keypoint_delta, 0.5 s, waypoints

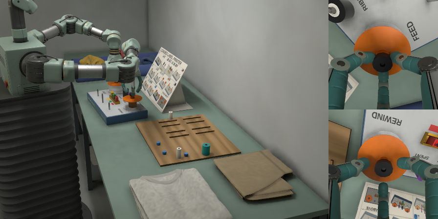R -167 721 1918, 0 100 -1, -16 1 99, 50, tips 0 -33 146, 29 17 146, -29 17 147. L -284 734 2170, 0 100 0, -93 0 -37, 25, tips 0 21 146, 18 -13 147, -17 -9 146. Base. Camera 866, 0 40 92, 100 0 0

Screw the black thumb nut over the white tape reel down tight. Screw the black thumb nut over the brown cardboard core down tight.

R499477499515501502485500503t500500500i500500500m500500500 L501491496495499499503499502t500503500i501499500m498499500 B500500500
